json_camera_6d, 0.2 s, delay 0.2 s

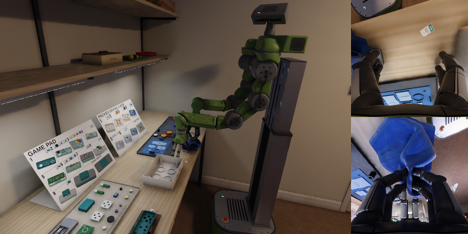R 112 155 1472, -16 98 15, 86 21 -46, 1, tips 18 -7 145, 18 10 145, -18 8 145, -18 -8 145. L 33 240 1367, -3 93 37, -51 31 -80, 126, tips 18 71 147, 18 -72 146, -18 -72 146, -18 71 147. Base. Camera 730, 3 -93 -35
{"right": {"position": [0.112, 0.155, 1.472], "rotation": [0.479, -0.057, 0.876, 0.863, 0.212, -0.459], "gripper": 0.001, "thumb": [0.018, -0.007, 0.145], "index": [0.018, 0.010, 0.145], "middle": [-0.018, 0.008, 0.145], "ring": [-0.018, -0.008, 0.145]}, "left": {"position": [0.033, 0.240, 1.367], "rotation": [0.861, 0.211, -0.462, -0.508, 0.311, -0.803], "gripper": 0.126, "thumb": [0.018, 0.071, 0.147], "index": [0.018, -0.072, 0.146], "middle": [-0.018, -0.072, 0.146], "ring": [-0.018, 0.071, 0.147]}, "base": [0.000, 0.000, 0.000]}

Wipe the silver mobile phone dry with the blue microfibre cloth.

{"right": {"position": [0.111, 0.175, 1.480], "rotation": [0.480, -0.054, 0.875, 0.863, 0.206, -0.461], "gripper": 0.000, "thumb": [0.018, 0.019, 0.127], "index": [0.018, -0.028, 0.118], "middle": [-0.018, -0.029, 0.118], "ring": [-0.018, 0.029, 0.118]}, "left": {"position": [0.034, 0.245, 1.368], "rotation": [0.864, 0.205, -0.459, -0.502, 0.289, -0.815], "gripper": 0.111, "thumb": [0.018, 0.071, 0.147], "index": [0.018, -0.064, 0.149], "middle": [-0.018, -0.065, 0.148], "ring": [-0.018, 0.070, 0.147]}, "base": [0.000, 0.000, 0.000]}
